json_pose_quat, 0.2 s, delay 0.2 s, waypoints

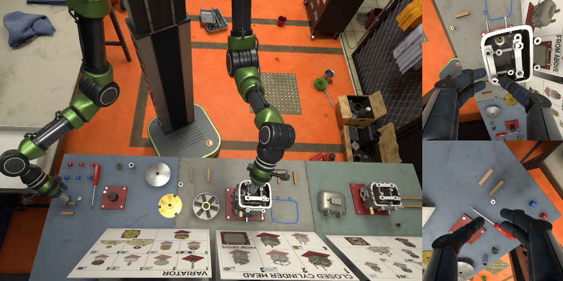R 324 -618 130, 0 0 -100, -94 -33 0, 25, tips 0 -22 145, 12 20 147, -12 20 147. L 642 7 272, 0 1 -100, 67 -74 -1, 20, tips 0 19 145, 12 -18 146, -12 -18 146. Base. Camera 740 -253 1080, -34 23 -91, 48 88 4
{"right": {"position": [0.324, -0.618, 0.130], "rotation": [0.001, -0.815, 0.579, 0.000], "gripper": 0.025, "thumb": [0.000, -0.022, 0.145], "index": [0.012, 0.020, 0.147], "middle": [-0.012, 0.020, 0.147]}, "left": {"position": [0.642, 0.007, 0.272], "rotation": [0.005, -0.933, -0.361, -0.001], "gripper": 0.020, "thumb": [0.000, 0.019, 0.145], "index": [0.012, -0.018, 0.146], "middle": [-0.012, -0.018, 0.146]}, "base": [0.000, 0.000, 0.000]}

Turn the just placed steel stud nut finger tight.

{"right": {"rotation": [0.000, -0.815, 0.580, -0.002], "thumb": [0.000, -0.022, 0.146], "index": [0.012, 0.021, 0.147], "middle": [-0.012, 0.021, 0.147]}, "left": {"position": [0.667, 0.053, 0.266], "rotation": [0.002, -0.961, -0.275, -0.001], "thumb": [0.000, 0.019, 0.146], "middle": [-0.012, -0.018, 0.147]}, "base": [0.000, 0.000, -0.001]}
